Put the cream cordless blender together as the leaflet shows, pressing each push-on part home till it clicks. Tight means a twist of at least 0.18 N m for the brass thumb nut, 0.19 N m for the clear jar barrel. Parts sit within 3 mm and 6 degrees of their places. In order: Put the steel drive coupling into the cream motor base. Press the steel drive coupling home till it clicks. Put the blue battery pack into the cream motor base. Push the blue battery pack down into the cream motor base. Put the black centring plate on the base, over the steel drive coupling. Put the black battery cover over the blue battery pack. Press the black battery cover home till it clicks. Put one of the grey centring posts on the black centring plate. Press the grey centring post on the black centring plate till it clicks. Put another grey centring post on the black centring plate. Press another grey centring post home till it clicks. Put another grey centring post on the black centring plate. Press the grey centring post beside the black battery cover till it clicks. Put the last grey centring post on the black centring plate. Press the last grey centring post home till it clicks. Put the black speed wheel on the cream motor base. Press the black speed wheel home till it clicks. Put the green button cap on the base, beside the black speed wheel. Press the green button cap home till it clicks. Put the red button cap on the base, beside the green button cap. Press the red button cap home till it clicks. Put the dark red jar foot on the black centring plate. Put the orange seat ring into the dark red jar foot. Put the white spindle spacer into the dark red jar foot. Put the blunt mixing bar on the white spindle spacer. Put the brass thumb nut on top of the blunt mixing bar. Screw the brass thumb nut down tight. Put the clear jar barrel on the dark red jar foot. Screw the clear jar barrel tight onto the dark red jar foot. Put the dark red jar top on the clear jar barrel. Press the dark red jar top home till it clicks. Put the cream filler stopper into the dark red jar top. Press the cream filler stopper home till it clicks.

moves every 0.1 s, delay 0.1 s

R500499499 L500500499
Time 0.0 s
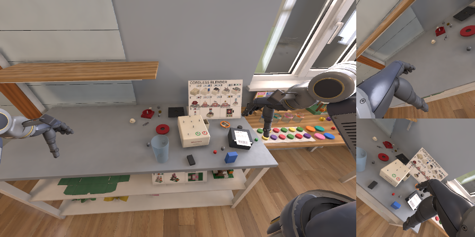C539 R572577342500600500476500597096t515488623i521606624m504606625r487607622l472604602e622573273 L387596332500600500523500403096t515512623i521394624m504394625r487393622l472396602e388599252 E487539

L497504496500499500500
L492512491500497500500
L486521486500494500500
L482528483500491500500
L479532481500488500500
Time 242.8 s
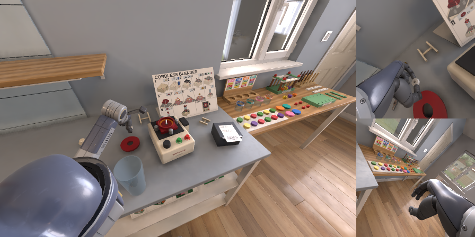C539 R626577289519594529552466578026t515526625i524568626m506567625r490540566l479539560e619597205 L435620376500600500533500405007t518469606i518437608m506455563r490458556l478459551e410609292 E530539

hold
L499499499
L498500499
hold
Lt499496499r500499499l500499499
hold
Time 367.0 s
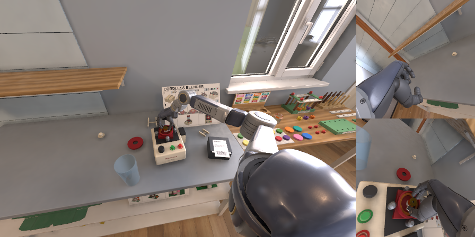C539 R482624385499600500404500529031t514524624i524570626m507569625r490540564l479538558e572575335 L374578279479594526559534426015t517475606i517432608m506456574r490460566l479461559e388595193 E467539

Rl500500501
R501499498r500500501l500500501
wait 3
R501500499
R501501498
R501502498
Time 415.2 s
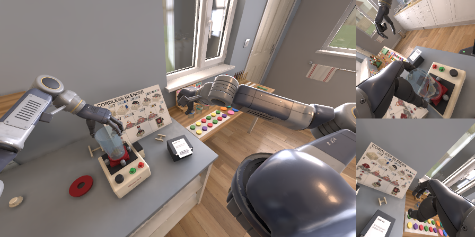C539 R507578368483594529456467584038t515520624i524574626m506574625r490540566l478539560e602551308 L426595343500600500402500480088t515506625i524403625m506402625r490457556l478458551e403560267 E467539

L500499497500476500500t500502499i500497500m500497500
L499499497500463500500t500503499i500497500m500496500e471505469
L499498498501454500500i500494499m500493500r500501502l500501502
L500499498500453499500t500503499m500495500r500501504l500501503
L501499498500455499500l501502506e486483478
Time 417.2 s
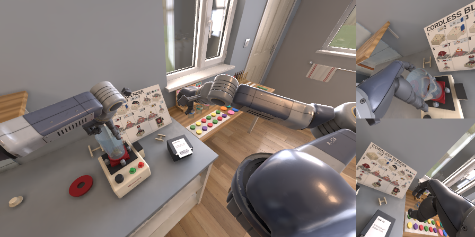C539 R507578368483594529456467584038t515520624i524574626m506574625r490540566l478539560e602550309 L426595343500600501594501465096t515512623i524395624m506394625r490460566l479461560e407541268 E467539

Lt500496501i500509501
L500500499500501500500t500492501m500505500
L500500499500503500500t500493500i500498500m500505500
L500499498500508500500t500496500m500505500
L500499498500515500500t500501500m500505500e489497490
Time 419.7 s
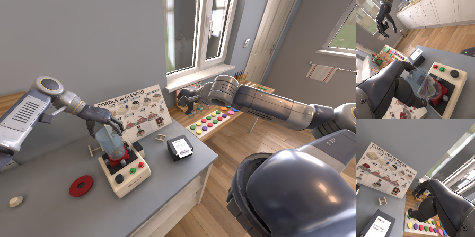C539 R507578368483594529456467584038t515520624i524574626m506574625r490540566l478539560e602551308 L426596343500600500403500477085t515503624i524403625m506402625r490457556l478458551e402560266 E467539

L500499498500496500500t500501500i500499500m500499500
L500499498500488500500t500502500i500497500m500497500r500501500
L499499498501479500500t500503500i500496500m500496500
L499499498501468500500t500505500i500495500m500495500r500500501l500501501e475503474
L499499498500460500500t500507499i500495499m500494500r500501502l501502503
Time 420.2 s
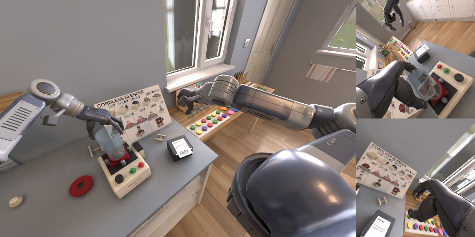C539 R507578368483594529456467584038t515520624i524574626m506574625r490540566l478539560e602551308 L426596343500600500411500454093t515507624i524398625m506399625r490459556l478458551e397562261 E467539

L500499497500458500500r500501505l501502505
L500499498500459499500t500502499l500501503
L501499499500464499500l500499504e491481484
L501499499500472500500r500499504l500500504
L500499499500485500500l501501504
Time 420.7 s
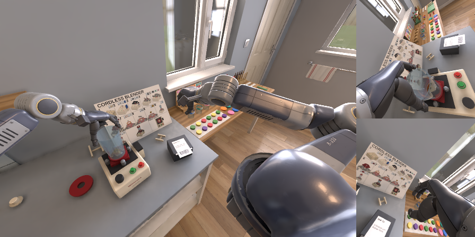C539 R507578368483594529456467584038t515520624i524574626m506574625r490540566l478539560e602551309 L426595343500600500465500407096t515512623i524394624m506394625r490460561l478460556e387556248 E467539

hold
L500500498r500500502
L500500498
Lr500501501
Lr500501501
Lt501495502i499503501m500502500
Lt500488502i499508501m500506500
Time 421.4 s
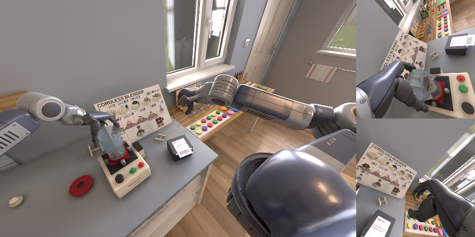C539 R507578368483594529456467584038t515520624i524574626m506574625r490540566l478539560e602551309 L426595343500600500472500404096t515513622i524394624m506394625r490460566l479461559e387554247 E467539

Lt500490502
L500499498i500506500m500506500
L500499498501501500500t500502500i500499500m501506500
L500499499501503500500m501506500
L500499498500506500500t500498500i500503500m500501500
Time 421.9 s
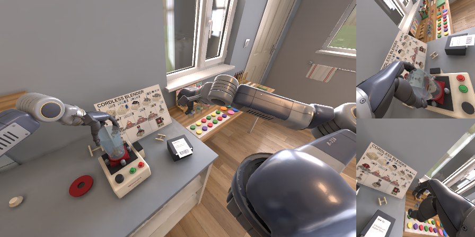C539 R507578368483594529456467584038t515520624i524574626m506574625r490540566l478539560e602551308 L426595343500600501471500404090t515506624i523400625m506402625r490460566l479461559e387554247 E467539

L501499498500511500500t500492501i500506500m500502500r500500499l500499499
L500499498500515500500t500487502i500507501m500504501r500500497l501500498
L500499498500512500500t500487502i500507502m500506501l501500497
Lt500487501i500508501m500508500r500500497l501500497
Lt500488501r500500497
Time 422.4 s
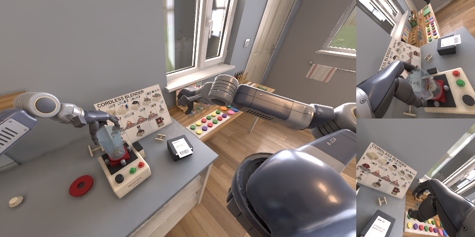C539 R507578368483594529456467584038t515520624i524574626m506574625r490540566l478539560e603551308 L426595343500600500453500412086t515503625i524402625m506402626r490460564l479461557e387558248 E467539

Lr500500497l500500498
Lm501506500r500500497l500500498
L500499498500504500500
L500499498500510500500r500499497l500499498
L500499499500514500500
L500499499500515500500
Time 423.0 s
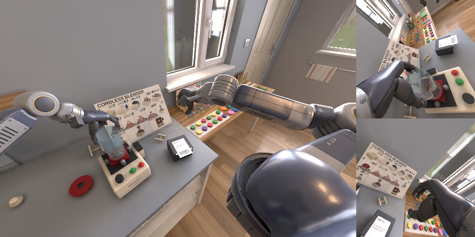C539 R507578368483594529456467584038t515520624i524574626m506574625r490540566l478539560e602551308 L426595343500600501447500415085t515504624i524403625m506403625r490460559l479461553e388559249 E467539

L500499498500514500500t501488501i499507501r500499498l500499499e505502509
L500499498500514500500
L500499498500514500500
L500499498500514500500r499499499l500499499
L500499498500514500500
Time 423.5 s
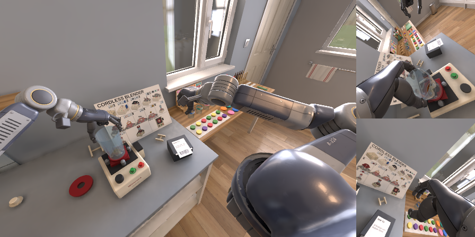C539 R507578368483594529456467584038t515520624i524574626m506574625r490540566l478539560e602551308 L426595343500600501426500433085t515504624i524403625m506403625r490459557l478459552e391561254 E467539

L500499498500514500500
L500498498500514500500
L500499498500514500500
L500499498500514500500
L500498498500514500500e512493514
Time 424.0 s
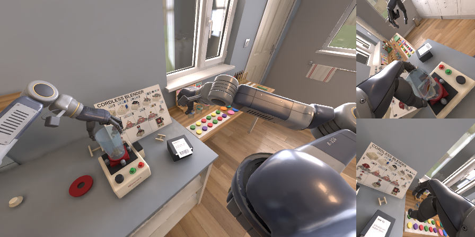C539 R507578368483594529456467584038t515520624i524574626m506574625r490540566l478539560e602551308 L426596343500600501410501456085t516504624i523403625m506403625r490458556l478458551e395562260 E467539

L500499498500512501500
L500499497500511501500t497488501i500508501r500499500
L500498497500508500500
hold
hold
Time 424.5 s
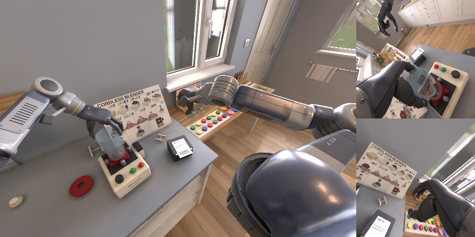C539 R507579368483594529456467584038t515520624i524574626m506574625r490540566l478539560e602551308 L426596343500600500403500475085t517504624i523403625m506404625r490457556l478458551e400560265 E467539

L500499498500500500500t495488501
hold
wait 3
L499499497t496490501i500506501m501505500
L499499497500498500500t498496500i500502500m501502500
L499499497500491500500t500501500i500499500m500499500
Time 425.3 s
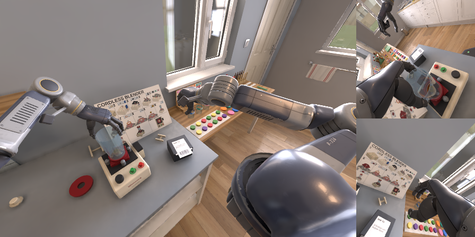C539 R507579368483594529456467584038t515520624i524574626m506574625r490540566l478539560e602551308 L426596343500600500403500475085t516504624i523403625m506403625r490457556l478458551e400560265 E467539

L499498497500483500500t501502500i500498500m500498500
L499498497500471500500t502503500i500497500m500497500
L500499498500462500500t501504500i500496500m500496500e476500471
L500499498500460500500t500507499i500493499m500493500r500502503l500500502
L500499498500460500500t499505499r500502506l500501504
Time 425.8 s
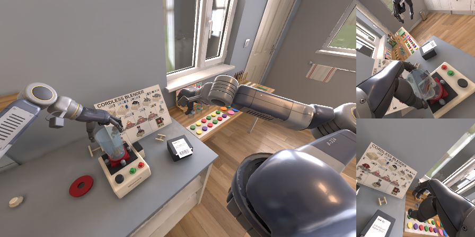C539 R507579368483594529456467584038t515520624i524574626m506574625r490540566l478539560e602551308 L426596343500600500423500436093t516508624i524399625m506400625r490457556l478458551e391562255 E467539

L501499499500464499500r500500505e490484483
L501499499501471499500r500500503l501502505
L500499498500483500500i500501500r500500502
L500500498500494500500r500500502
Lr500500502l500500502
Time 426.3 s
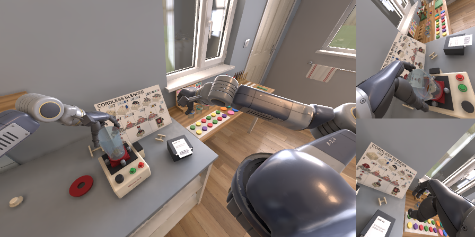C539 R507579368483594529456467584038t515520624i524574626m506574625r490540566l478539560e602551309 L426595343500600500471500404096t515513623i524394624m506394625r490459562l478460557e386555247 E467539

Lr500500502
Lt500496501i500507501m500505500r500501503
Lt500495501i500510501
L499500499t500496501i500509501m500505500
L499500500500501500500t500493500i500507500m500505500
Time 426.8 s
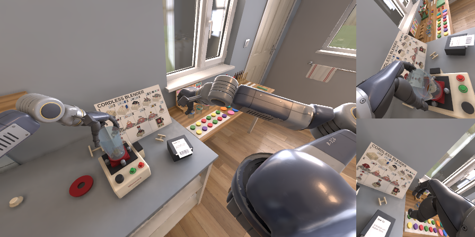C539 R507579368483594529456467584038t515520624i524574626m506574625r490540566l478539560e602551309 L426596343500600500471500404095t515509624i524401625m506398625r490460566l478460559e386555247 E467539

L500500499500502500500t500493500i500501500m500505500
L500499498500504500500t500499500m500505500
L500499498500507500500i500500501m500505500
L500499499500512500500t499493501i500506501m500502500
L500499498500515500500t500487501i500508501m501502500r500500498l501500499
